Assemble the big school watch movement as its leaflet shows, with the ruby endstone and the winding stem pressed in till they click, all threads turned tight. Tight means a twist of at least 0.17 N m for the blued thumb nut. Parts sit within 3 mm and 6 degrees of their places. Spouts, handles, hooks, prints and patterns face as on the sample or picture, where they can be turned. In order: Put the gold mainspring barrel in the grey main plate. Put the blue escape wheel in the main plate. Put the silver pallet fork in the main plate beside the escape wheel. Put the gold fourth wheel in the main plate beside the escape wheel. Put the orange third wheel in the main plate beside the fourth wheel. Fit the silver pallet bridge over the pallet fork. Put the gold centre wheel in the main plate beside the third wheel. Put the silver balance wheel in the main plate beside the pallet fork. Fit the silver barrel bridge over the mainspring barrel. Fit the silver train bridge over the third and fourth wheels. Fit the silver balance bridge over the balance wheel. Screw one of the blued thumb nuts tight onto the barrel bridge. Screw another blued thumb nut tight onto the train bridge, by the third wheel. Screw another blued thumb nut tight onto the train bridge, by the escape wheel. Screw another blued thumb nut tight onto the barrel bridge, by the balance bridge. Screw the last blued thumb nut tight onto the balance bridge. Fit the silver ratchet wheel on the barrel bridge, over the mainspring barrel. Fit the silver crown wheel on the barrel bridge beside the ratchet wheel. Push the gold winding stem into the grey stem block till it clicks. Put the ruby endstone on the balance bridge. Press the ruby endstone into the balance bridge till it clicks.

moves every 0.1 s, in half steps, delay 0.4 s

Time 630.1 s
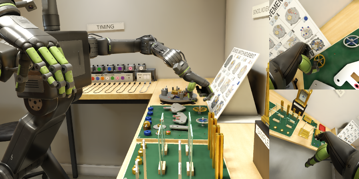C512 R454524366499600500594501465096t515488623i521606624m504606625r487607622l472604602e374525375 L564577503506600499402506518009t517472606i518438607m506457573r490460565l478461559e515517582

L500506503t500497499i500503499m501500500l501500499
L499516504t500500501i500499501m500500501r500500501l500500501
L497524503
L497526503
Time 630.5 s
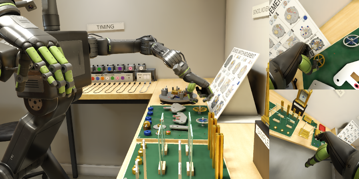C512 R454524366499600500594501465096t515488623i521606624m504606625r487607622l472604602e374525375 L564577503506600499402506518007t518470606i518438607m506456574r490460566l478461559e515517582

L499522502
L500514503
L499506502
hold
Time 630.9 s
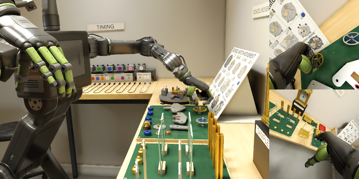C512 R454524366499600500594501465096t515488623i521606624m504606625r487607622l472604602e374525375 L564581503506600499402506518007t518469607i518438608m506456574r490460566l478461560e515519582

hold
hold
hold
hold
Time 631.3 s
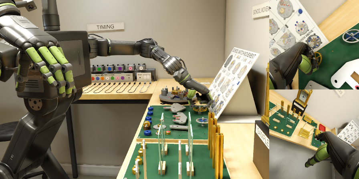C512 R454524366499600500594501465096t515488623i521606624m504606625r487607622l472604602e374525375 L564584503506600499402506518007t517469607i518437608m506456575r490460567l478461560e515520581

L499498504
hold
hold
hold
L497498503t500495500i500505500
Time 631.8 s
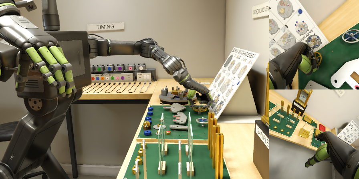C512 R454524366499600500594501465096t515488623i521606624m504606625r487607622l472604602e374525375 L564584503506600499402506518007t517469607i518437608m506456575r490460567l478461560e515520581

hold
Li501505500
Li501506500
Lt500499500
Lt500503499
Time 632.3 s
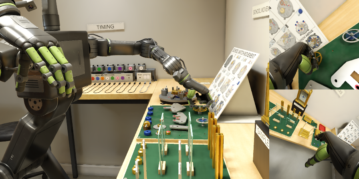C512 R454524366499600500594501465096t515488623i521606624m504606625r487607622l472604602e374525375 L564584503506600499402506518002t517466607i518441608m506456575r490460567l478461560e515520582

Lt500500498i500501498m500500499r500500499l501500499
Lt501497497i501503497m500500497r500500497l501500497
Lt501495497
Lt501495498i501504498m500500497r500500497l501500497
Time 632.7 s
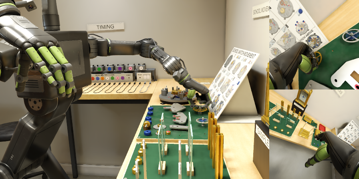C512 R454524366499600500594501465096t515488623i521606624m504606625r487607622l472604602e374525375 L564584503506600499402506518000t517465607i519445609m506456575r490460567l478461560e515520582

Lm500500497r500500497l501500497
Lt500496499m500500497r500500497
Li500504498m500500497r500500497l500500498
Lm500500497r500500497l500500498
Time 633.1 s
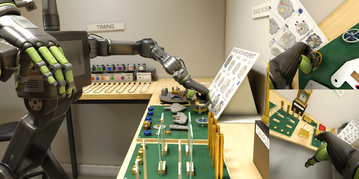C512 R454524366499600500594501465096t515488623i521606624m504606625r487607622l472604602e374525375 L564584503506600499402506518000t518464605i520446607m506456572r490460564l479461557e515520582

Li500505498m500500497l500500498
Lm500500497r500499497l500499498
hold
Lt501495498m500499497l500499499
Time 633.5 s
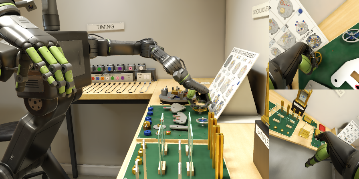C512 R454524366499600500594501465096t515488623i521606624m504606625r487607622l472604602e374525375 L564584503506600499402506518000t517464605i519446607m506456568r491460560l479461554e515520582

L499496502r499499499l500499499
L499490502
L499484502
L497480503r500498499l500499499
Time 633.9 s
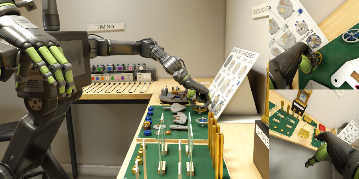C512 R454524366499600500594501465096t515488623i521606624m504606625r487607622l472604602e374525375 L564584503506600499402506518000t517464606i519446608m506456564r491459557l479460552e515520582

L497480503
L499482502
L500488503
hold
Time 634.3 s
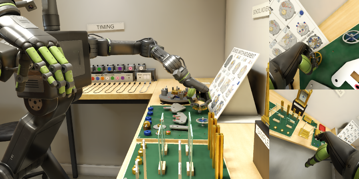C512 R454524366499600500594501465096t515488623i521606624m504606625r487607622l472604602e374525375 L564582503506600499402506518000t518464606i519446608m506455563r490459557l478459551e515520582

L499496504
hold
hold
L497486510500498500500
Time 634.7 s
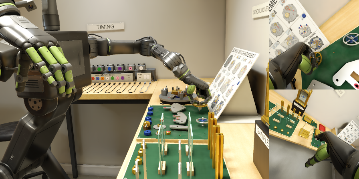C512 R454524366499600500594501465096t515488623i521606624m504606625r487607622l472604602e374525375 L564579503506600499402506518000t518464606i519446608m506455563r490457556l478458550e515519582

L495472525e493478518
L490462556500494500500
L485460585500492500500
L483462600499490502500
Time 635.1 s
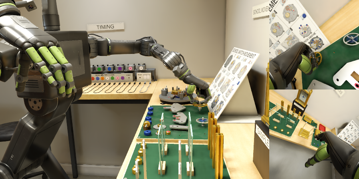C512 R454524366499600500594501465096t515488623i521606624m504606625r487607622l472604602e374525375 L564578503506600499402506518000t518464606i519446608m506455563r490457556l478458550e515518582

L484462603499488502500
L482468601500490500500
L484472603500490500500
L481480606500488500500
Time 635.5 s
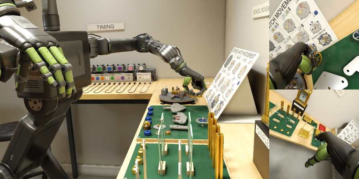C512 R454524366499600500594501465096t515488623i521606624m504606625r487607622l472604602e374525375 L561570520506600500401506512000t518464606i519446608m506455563r490457556l478458550e507514596

L481486606502488501500
L483494607500488503500
L483500607499488502500
L482508601500490500500
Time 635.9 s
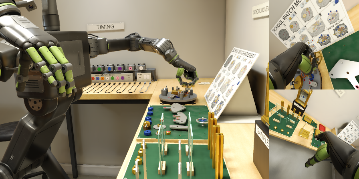C512 R454524366499600500594501465096t515488623i521606624m504606625r487607622l472604602e374525375 L558564539506600500400506505000t518464606i519446608m506455563r490457556l478458550e497513608

L484516590500492500500
L491540559500494500500
L496560530
L500554510502498501500
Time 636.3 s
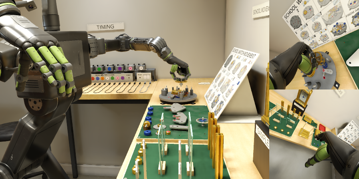C512 R454524366499600500594501465096t515488623i521606624m504606625r487607622l472604602e374525375 L554564565506600500400506495000t518464606i519446608m506455563r490457556l478458550e476514623

L500536503
L500518500
hold
hold
